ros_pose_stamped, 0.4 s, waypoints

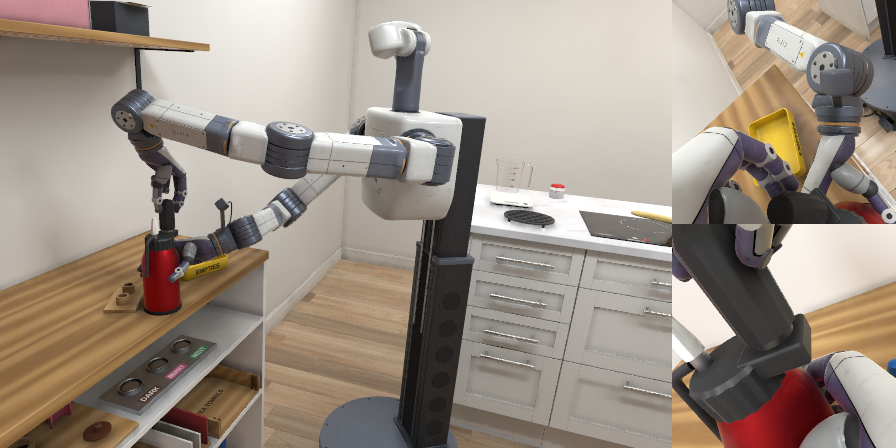R 670 155 89, 57 71 -41, 78 -62 0, 71, tips 15 7 124, 21 92 126, 4 93 126, -13 94 122, -28 92 108. L 651 114 234, 13 16 -98, 59 78 20, 31, tips 15 -23 125, 24 -69 126, 7 -69 126, -10 -40 66, -22 -39 59. Base. Camera 567 1256 546, -25 -92 -29, -97 25 6
right_pose: {position: {x: 0.6702, y: 0.1552, z: 0.0890}, orientation: {x: -0.756, y: -0.365, z: -0.489, w: 0.236}}
right_gripper: {position: 0.0706}
right_thumb: {thumb_x: 0.0147, thumb_y: 0.0070, thumb_z: 0.1245}
right_index: {index_x: 0.0206, index_y: 0.0925, index_z: 0.1259}
right_middle: {middle_x: 0.0037, middle_y: 0.0927, middle_z: 0.1255}
right_ring: {ring_x: -0.0127, ring_y: 0.0936, ring_z: 0.1218}
right_little: {little_x: -0.0280, little_y: 0.0918, little_z: 0.1082}
left_pose: {position: {x: 0.6509, y: 0.1137, z: 0.2336}, orientation: {x: 0.316, y: 0.943, z: 0.095, w: 0.035}}
left_gripper: {position: 0.0309}
left_thumb: {thumb_x: 0.0147, thumb_y: -0.0230, thumb_z: 0.1246}
left_index: {index_x: 0.0238, index_y: -0.0689, index_z: 0.1257}
left_middle: {middle_x: 0.0067, middle_y: -0.0688, middle_z: 0.1255}
left_ring: {ring_x: -0.0098, ring_y: -0.0405, ring_z: 0.0658}
left_little: {little_x: -0.0217, little_y: -0.0391, little_z: 0.0592}
base: {forward: 0.0000, left: 0.0000, turn_left: 0.000}

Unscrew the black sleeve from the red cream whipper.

right_pose: {position: {x: 0.6696, y: 0.1548, z: 0.0900}, orientation: {x: -0.756, y: -0.368, z: -0.488, w: 0.236}}
right_gripper: {position: 0.0559}
right_thumb: {thumb_x: 0.0167, thumb_y: 0.0510, thumb_z: 0.1145}
right_index: {index_x: 0.0215, index_y: 0.0785, index_z: 0.1270}
right_middle: {middle_x: 0.0046, middle_y: 0.0766, middle_z: 0.1233}
right_ring: {ring_x: -0.0127, ring_y: 0.0839, ring_z: 0.1224}
left_pose: {position: {x: 0.6507, y: 0.1136, z: 0.2335}, orientation: {x: 0.225, y: 0.969, z: 0.101, w: 0.026}}
left_gripper: {position: 0.0122}
left_thumb: {thumb_x: 0.0170, thumb_y: -0.0486, thumb_z: 0.1167}
left_index: {index_x: 0.0224, index_y: -0.0557, index_z: 0.1219}
left_middle: {middle_x: 0.0056, middle_y: -0.0578, middle_z: 0.1211}
left_ring: {ring_x: -0.0098, ring_y: -0.0405, ring_z: 0.0610}
left_little: {little_x: -0.0205, little_y: -0.0403, little_z: 0.0557}
base: {forward: 0.0002, left: 0.0000, turn_left: 0.000}
